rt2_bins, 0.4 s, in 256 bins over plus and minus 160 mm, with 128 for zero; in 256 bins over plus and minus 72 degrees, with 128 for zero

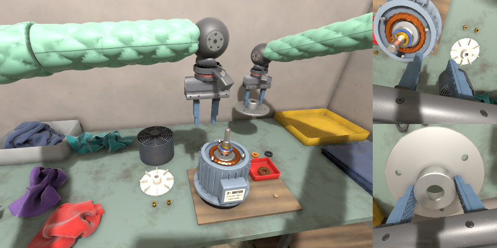R 762 -600 228, 0 0 -100, 23 97 0, 58. L 551 -249 316, 0 0 -100, 22 97 -1, 37. Camera 149 -41 567, 81 -31 -51, -36 -93 0

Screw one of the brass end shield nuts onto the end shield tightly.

0 97 166 182 128 128 128 145 134 200 115 128 128 128 202
